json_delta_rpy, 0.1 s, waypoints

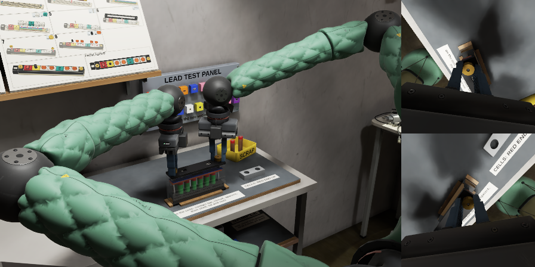R 734 -97 125, 0 1 -100, -79 -61 0, 22. L 762 55 125, 0 0 -100, 68 -73 0, 22. Camera -71 626 656, 72 -58 -39, -64 -77 -3

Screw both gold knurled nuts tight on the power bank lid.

{"right": {"position": {"x": -0.2, "y": 0.0, "z": -0.5}, "rotation": {"roll": 0.1, "pitch": 0.1, "yaw": -0.5}, "grip": 0.32}, "left": {"position": {"x": 0.0, "y": 0.1, "z": -0.3}, "rotation": {"roll": 0.1, "pitch": 0.0, "yaw": -0.1}, "grip": 0.32}}
